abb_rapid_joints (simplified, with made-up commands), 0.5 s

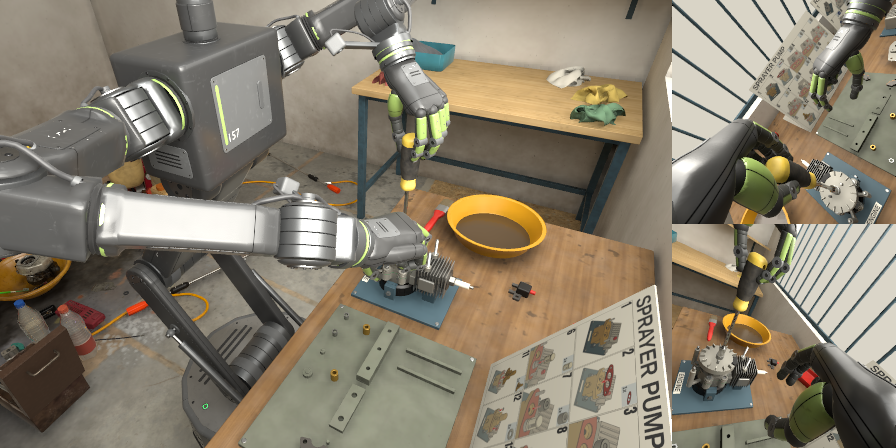R joints 117 61 -127 105 -34 30 133, 479 -172 1043, 3 35 -94, 54 78 31, 46, tips 15 16 124, 23 77 125, 6 77 125, -10 40 66, -22 39 59. L joints 121 28 -99 114 84 -66 62, 436 2 1141, 2 1 -100, -88 48 -1, 22, tips 16 -29 123, 22 -65 126, 3 -67 126, -13 -60 121, -28 -61 109. Torso joints 446. Base. Camera 627 -635 1476, -37 71 -60, 89 45 -2
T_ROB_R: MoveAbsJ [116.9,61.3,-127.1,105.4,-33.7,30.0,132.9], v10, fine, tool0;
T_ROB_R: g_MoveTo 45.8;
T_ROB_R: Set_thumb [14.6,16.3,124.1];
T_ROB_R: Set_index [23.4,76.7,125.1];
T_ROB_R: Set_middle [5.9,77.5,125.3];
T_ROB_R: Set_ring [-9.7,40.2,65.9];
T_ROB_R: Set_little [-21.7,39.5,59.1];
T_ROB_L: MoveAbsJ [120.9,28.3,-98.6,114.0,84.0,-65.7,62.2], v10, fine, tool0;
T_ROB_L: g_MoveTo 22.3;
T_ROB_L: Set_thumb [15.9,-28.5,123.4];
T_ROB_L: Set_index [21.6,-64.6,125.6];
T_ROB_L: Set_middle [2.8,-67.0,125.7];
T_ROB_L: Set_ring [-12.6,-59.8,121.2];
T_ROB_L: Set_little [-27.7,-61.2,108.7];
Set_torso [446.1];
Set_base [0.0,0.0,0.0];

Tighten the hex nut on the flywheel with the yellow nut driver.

T_ROB_R: MoveAbsJ [116.6,61.3,-127.1,105.3,-33.7,29.9,132.7], v10, fine, tool0;
T_ROB_R: g_MoveTo 46.1;
T_ROB_R: Set_index [24.1,76.7,125.8];
T_ROB_R: Set_ring [-9.8,40.5,65.3];
T_ROB_R: Set_little [-21.6,39.5,59.2];
T_ROB_L: MoveAbsJ [100.8,32.1,-80.2,99.4,109.3,-66.7,-12.9], v200, fine, tool0;
T_ROB_L: g_MoveTo 7.3;
T_ROB_L: Set_thumb [20.1,-65.2,106.2];
T_ROB_L: Set_index [20.4,-39.6,115.6];
T_ROB_L: Set_middle [4.3,-53.1,120.1];
T_ROB_L: Set_little [-27.6,-61.1,108.7];
Set_torso [448.1];
